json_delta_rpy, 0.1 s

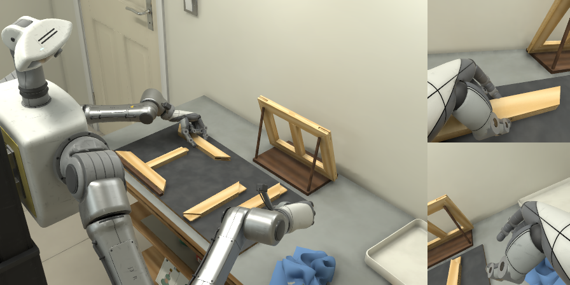R 522 -419 180, 44 69 -57, 84 -55 -1, 27, tips 14 20 134, 16 80 135, 7 47 80, -11 43 71. L 668 164 28, 1 -63 -78, -100 -1 -1, 21, tips 14 -24 134, 16 -74 135, 7 -48 68, -11 -47 60. Base. Camera -292 -1088 1089, 53 64 -56, 77 -64 0

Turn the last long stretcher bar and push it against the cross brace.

{"right": {"position": {"x": 4.3, "y": 10.8, "z": -2.8}, "rotation": {"roll": 0.0, "pitch": 0.1, "yaw": -2.9}, "grip": 0.33}, "left": {"grip": 0.20, "thumb": {"thumb_x": 0.0, "thumb_y": 2.1, "thumb_z": 0.0}, "index": {"index_x": 0.0, "index_y": -2.2, "index_z": 0.1}}}
